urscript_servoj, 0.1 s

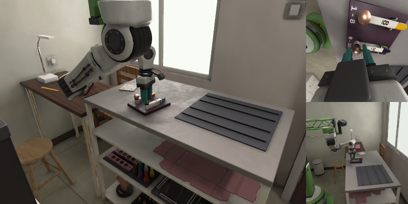R joints -100 57 90 132 -64 -111 -127, 580 145 919, 0 0 -100, 98 17 0, 34. Torso joints 440. Base. Camera -81 -412 1321, 71 56 -44, 61 -79 -1
servoj([-1.7435, 0.9940, 1.5671, 2.2979, -1.1172, -1.9411, -2.2115])
rq_move(161)
set_torso([0.440])
set_base([0.000, 0.000, 0.0000])

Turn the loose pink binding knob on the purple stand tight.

servoj([-1.7511, 0.9218, 1.5306, 2.3037, -1.0743, -2.0121, -2.6593])
set_torso([0.441])
